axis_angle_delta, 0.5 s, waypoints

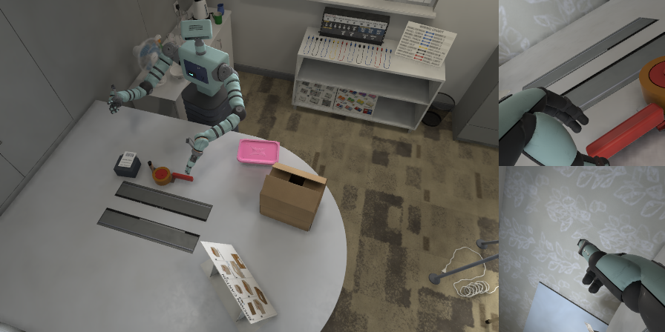R 632 -63 1461, -11 90 42, 99 9 5, 0, tips 54 80 67, 20 67 88, 4 71 94. L 632 350 1156, 9 -30 -95, -95 -30 1, 42, tips 13 -12 105, 18 -67 105, 3 -67 105. Base. Camera 1361 1262 2758, -48 -32 -82, -53 85 -2

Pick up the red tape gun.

right position: 0.1 0.0 0.0; thumb: 0.0 0.0 0.0; index: 0.0 0.0 0.0; middle: 0.0 0.0 0.0
left position: 2.0 1.2 -6.6; rotation: 0.06 -0.92 -0.38 0.4; gripper: 4.3; thumb: 0.0 0.0 0.0; index: 0.0 0.0 0.0; middle: 0.0 0.0 0.0
base: 0.0 0.0 0.0
